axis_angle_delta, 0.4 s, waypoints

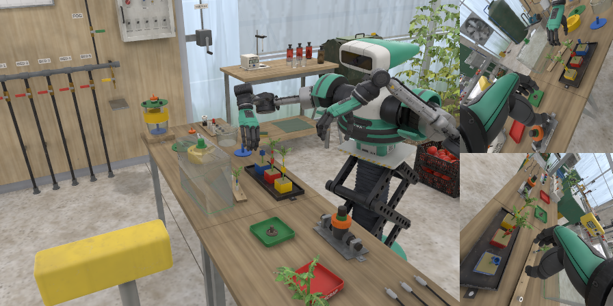R 544 -210 158, 12 -1 -99, 42 91 5, 57, tips 15 11 125, 21 83 126, 4 83 125, -12 96 122, -28 96 107. L 496 141 279, 7 -1 -100, -64 76 -5, 58, tips 15 -10 124, 21 -83 126, 4 -83 126, -12 -84 122, -28 -85 109. Base. Camera 1436 803 743, -56 -72 -42, -78 63 -5

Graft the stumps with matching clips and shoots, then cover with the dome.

right position: 7.7 3.1 -2.1; rotation: -0.18 -0.27 0.95 20.4; gripper: 5.7; thumb: 0.0 0.0 0.0; index: 0.0 0.0 0.0; middle: 0.0 0.0 0.0; ring: 0.0 -0.9 0.0; little: 0.0 -0.8 0.2
left position: 0.0 0.0 0.0; gripper: 5.8; thumb: 0.0 0.0 0.0; index: 0.0 0.0 0.0; middle: 0.0 0.0 0.0; ring: 0.0 0.0 0.0; little: 0.0 -0.1 0.0
base: 0.0 0.0 0.0
